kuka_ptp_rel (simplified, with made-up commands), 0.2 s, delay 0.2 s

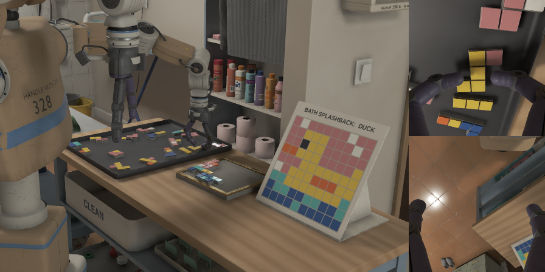R joints 155 29 -126 108 -77 51 67, 336 -268 358, 0 0 -100, 0 100 0, 126, tips 0 -74 146, 0 74 147. L joints 90 51 -125 49 -61 22 -127, 405 572 17, 0 0 -100, 76 -65 0, 31, tips 0 24 130, 0 -23 131. Torso joints 522. Base. Camera 563 -1319 688, -7 95 -32, 100 8 1

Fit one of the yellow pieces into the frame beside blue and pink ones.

L: PTP_REL {A1 -0.98, A2 -0.44, A3 -0.01, A4 -0.86, A5 0.76, A6 0.35, A7 0.03}
L: GRIP(21.0)
L: SET_thumb({thumb_x 0.0, thumb_y -5.9, thumb_z 0.0})
L: SET_index({index_x 0.0, index_y 4.8, index_z 0.2})
